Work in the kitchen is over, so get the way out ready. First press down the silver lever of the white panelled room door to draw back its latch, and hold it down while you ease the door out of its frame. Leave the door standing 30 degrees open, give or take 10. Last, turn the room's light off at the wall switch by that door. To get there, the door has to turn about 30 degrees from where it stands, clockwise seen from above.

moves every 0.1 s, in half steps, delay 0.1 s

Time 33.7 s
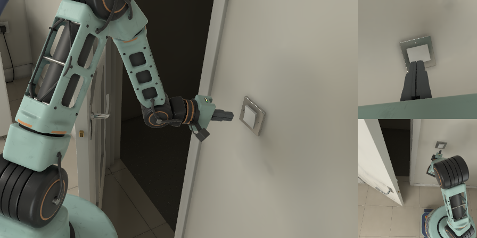C539 R564689489596520521481598494000e471592456

hold
hold
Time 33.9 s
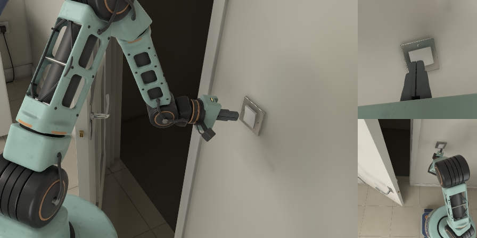C539 R566688489596520522481598494000e472592456

hold
R518508509
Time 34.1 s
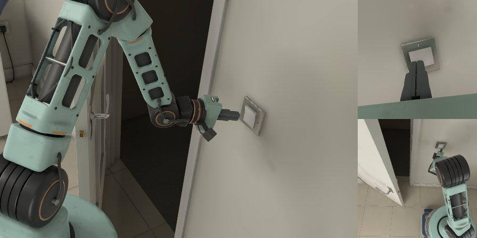C539 R567688489595520522481598494000e472592456

R537516519
R550516525
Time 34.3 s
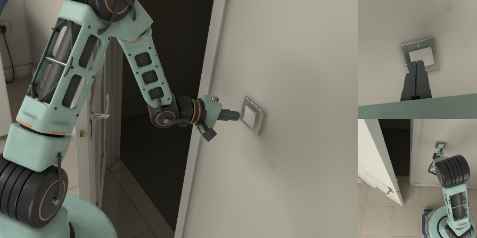C539 R567688490595520522481598494000e472592456

R550510525
R540502521
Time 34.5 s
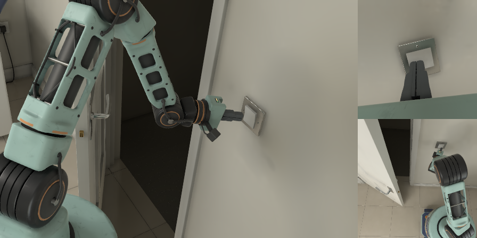C539 R571690491596520522481598494000e474594458

R529500522
hold
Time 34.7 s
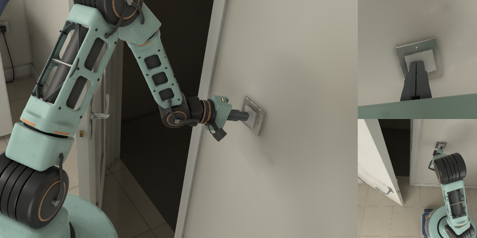C539 R574691493596520522481598494000e476596459

hold
hold
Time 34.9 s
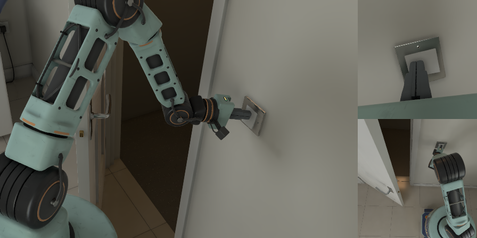C539 R576690494596520522481598494000e476597460

R509500506
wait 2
R487500492e499492491
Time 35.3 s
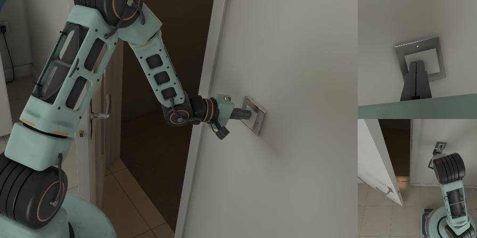C539 R576690494596520522481598494000e476597460

R464500478e490484485
R430500455e477472479
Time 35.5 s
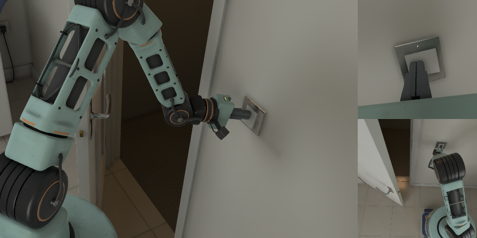C539 R575690494595520522481598494000e476596460

R401498438500500500540e465466476
R393498432500500500540e460464476
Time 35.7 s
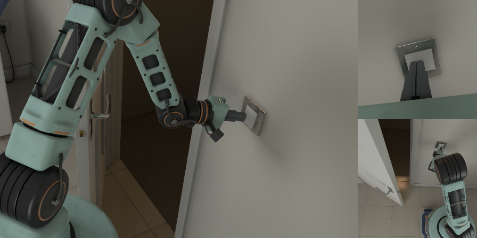C539 R570690491595520522481598494000e475595458

R396502434500500500540e463470477
R415500444500500500540
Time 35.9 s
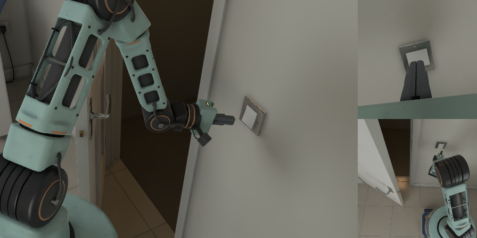C539 R561690485595520522481598494000e472592456

R435500457500500500540
R461498473500502500540
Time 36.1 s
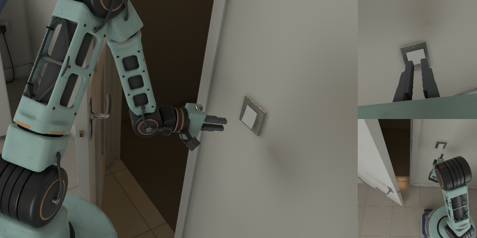C539 R553690480595520522481598494039e468589454

R481500486500502500540
R493500493500500500527
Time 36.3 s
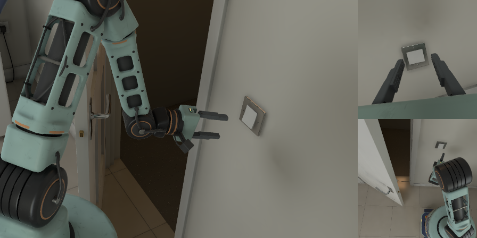C539 R551691479595520522481598494057e468589454

R499500496500500500500
hold
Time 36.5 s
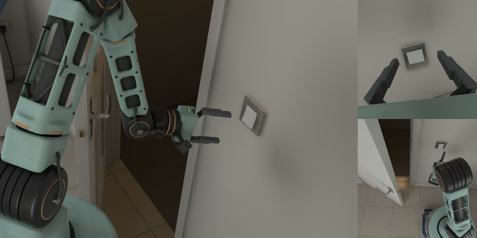C539 R551691478595520522481598494080e467588454

hold
R500498500
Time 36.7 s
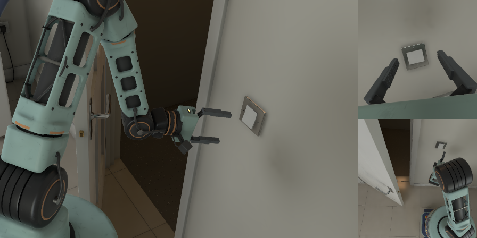C539 R551691479595520522481598494080e467589454

R501498497
hold
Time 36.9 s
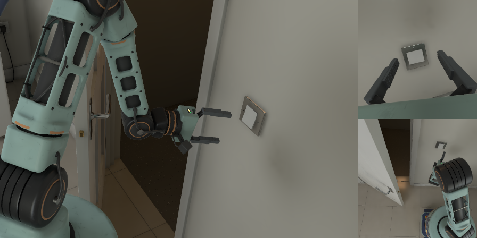C539 R551691478595520522481598494080e467589454

hold
hold
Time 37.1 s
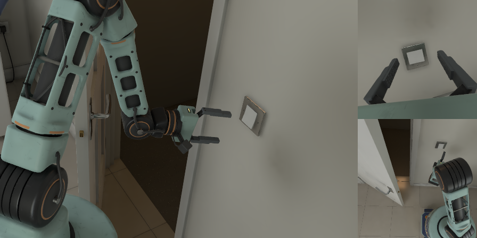C539 R551690478596520522481598494080e467588454

hold
R500500500
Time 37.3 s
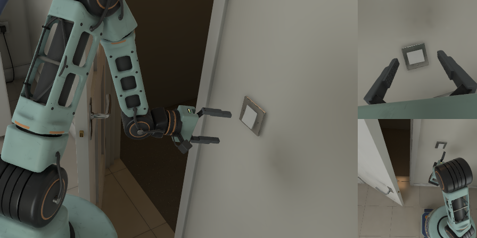C539 R551690478596520522481598494080e467588454

hold
hold
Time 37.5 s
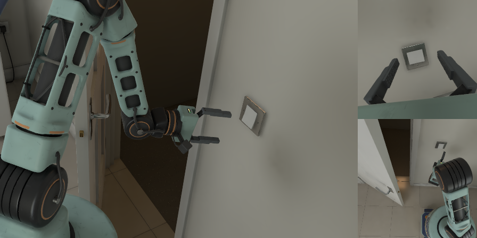C539 R551690478596520522481598494080e467588454

hold
hold
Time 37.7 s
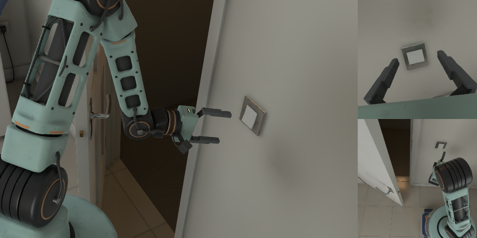C539 R551691478596520522481598494080e467589454

hold
hold
hold
hold
hold
hold
hold
hold
hold
hold
hold
hold
hold
hold
hold
hold
hold
hold
R498500501
R498500501
hold
hold
hold
R500498500
R501498497
hold
hold
R502500499
hold
hold
hold
hold
hold
hold
hold
hold
hold
hold
hold
hold
hold
hold
hold
hold
hold
hold
hold
hold
hold
hold
hold
hold
hold
hold
hold
hold
hold
hold
hold
hold
hold
hold
hold
hold
hold
hold
hold
hold
hold
hold
hold
hold
R501498497
hold
hold
hold
hold
hold
hold
hold
hold
R500500500
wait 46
R502500499
hold
R500500500
done
